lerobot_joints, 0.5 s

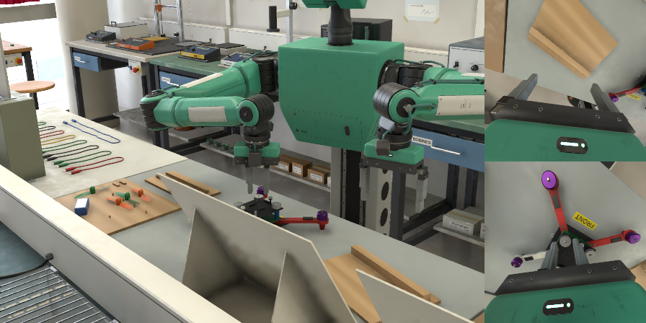R joints 82 20 -80 108 -96 99 61, 492 -5 91, 0 0 -100, -43 90 0, 30. L joints 105 63 -97 103 97 -95 -143, 564 384 171, 0 0 -100, -3 -100 0, 110. Torso joints 600. Base. Camera 1688 825 680, -76 -56 -33, -58 81 -4
{"right_j1.pos": 81.5, "right_j2.pos": 20.2, "right_j3.pos": -80.4, "right_j4.pos": 108.2, "right_j5.pos": -95.7, "right_j6.pos": 98.9, "right_j7.pos": 61.2, "right_grip.pos": 28, "left_j1.pos": 104.7, "left_j2.pos": 63.4, "left_j3.pos": -96.7, "left_j4.pos": 102.6, "left_j5.pos": 97.4, "left_j6.pos": -94.9, "left_j7.pos": -142.8, "left_grip.pos": 100, "t1.pos": 599.9, "forward.pos": 0.0, "left.pos": 0.0, "turn_left.pos": 0.0}

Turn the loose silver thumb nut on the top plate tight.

{"right_j1.pos": 83.1, "right_j2.pos": 20.5, "right_j3.pos": -82.1, "right_j4.pos": 108.6, "right_j5.pos": -94.8, "right_j6.pos": 97.2, "right_j7.pos": -3.0, "right_grip.pos": 28, "left_j1.pos": 104.7, "left_j2.pos": 63.4, "left_j3.pos": -96.7, "left_j4.pos": 102.6, "left_j5.pos": 97.5, "left_j6.pos": -94.9, "left_j7.pos": -142.8, "left_grip.pos": 100, "t1.pos": 599.9, "forward.pos": 0.0, "left.pos": 0.0, "turn_left.pos": 0.0}
